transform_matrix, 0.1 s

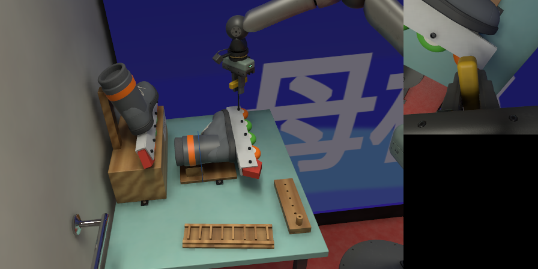R 575 -336 201, 0 0 -100, 59 -80 0, 17. Base. Camera 750 792 833, -2 -81 -58, -99 8 -7
matrix: 0.804 0.595 0.003 0.575 0.595 -0.804 0.003 -0.336 0.004 0.000 -1.000 0.201; gripper: 0.017
base: 0.000 0.000 0.000

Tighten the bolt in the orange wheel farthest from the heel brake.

matrix: 0.983 0.182 -0.004 0.575 0.182 -0.983 -0.002 -0.336 -0.004 0.002 -1.000 0.200; gripper: 0.000
